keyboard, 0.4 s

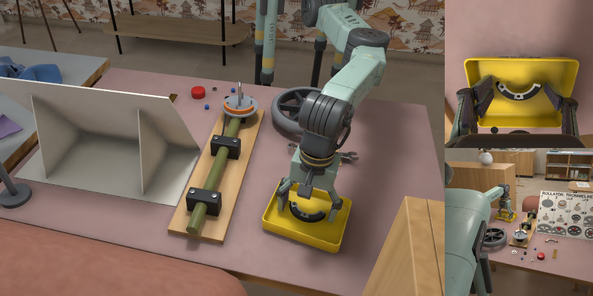R 164 639 525, 0 100 0, 91 0 -42, 92. Base. Camera 1459, -2 66 75, 100 3 0

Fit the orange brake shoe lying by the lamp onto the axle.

> a1 r29 w1
